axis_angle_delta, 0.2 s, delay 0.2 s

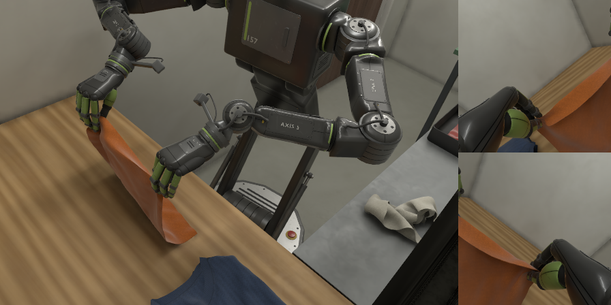R 559 -185 232, 37 10 -92, 93 -2 37, 0, tips 16 41 125, 22 51 126, 5 47 126, -12 47 122, -28 49 109. L 604 60 232, 33 -17 -93, -88 30 -37, 0, tips 16 -41 125, 22 -54 127, 4 -52 125, -13 -47 122, -27 -49 109. Base. Camera 1126 504 964, -65 -36 -67, -57 81 11

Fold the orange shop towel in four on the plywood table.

right position: 3.5 -0.6 -2.1; rotation: 0.27 -0.95 -0.14 0.2; thumb: 0.4 3.7 -2.0; index: -0.3 -2.1 -1.0; middle: 0.0 -1.1 -0.6; ring: 0.0 0.0 0.0; little: 0.0 0.0 0.0
left position: 3.4 -0.6 -2.1; rotation: -0.38 -0.91 0.16 0.2; thumb: 0.4 -3.6 -2.0; index: -0.3 2.3 -1.1; middle: 0.1 1.1 -0.6; ring: 0.0 0.0 0.0; little: 0.0 0.0 0.0
